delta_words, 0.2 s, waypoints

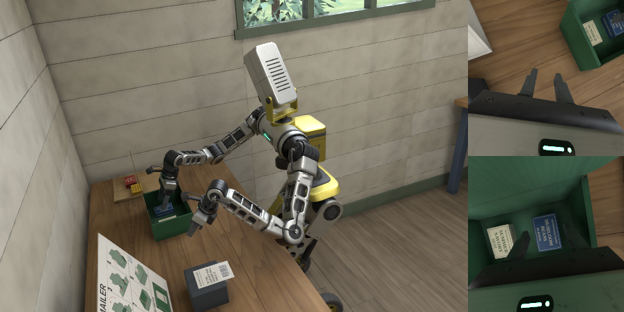R -402 837 1271, -39 91 -16, -36 0 93, 68. L -232 788 1005, -54 83 15, 28 0 96, 34. Base. Camera 892, -5 45 89, 99 10 0

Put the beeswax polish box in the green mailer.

R left 2 up 45 away 14 tipnear 3 tipleft 7 open 5 L right 0 B500500500
